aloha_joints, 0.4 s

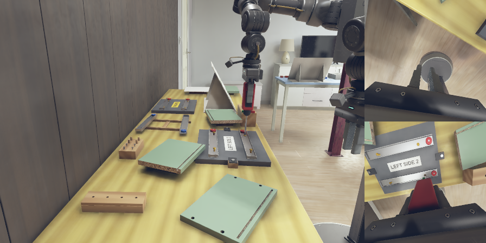R joints 103 26 -119 113 -65 2 12, 473 -200 181, 1 -1 -100, -31 -95 0, 42. L joints 96 30 -120 129 -65 -13 0, 385 217 133, 0 0 -100, -9 -100 0, 20. Torso joints 794. Base. Camera 952 724 396, -21 -93 -30, -98 22 0
[1.669, 0.522, -2.093, 2.250, -1.143, -0.223, -0.005, 0.18, 1.799, 0.460, -2.074, 1.978, -1.130, 0.029, 0.214, 0.38, 0.794, 0.000, 0.000, 0.000]

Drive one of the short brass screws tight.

[1.669, 0.521, -2.092, 2.245, -1.143, -0.218, -0.008, 0.18, 1.780, 0.462, -2.081, 1.966, -1.119, 0.018, 0.202, 0.29, 0.794, 0.000, 0.000, 0.000]
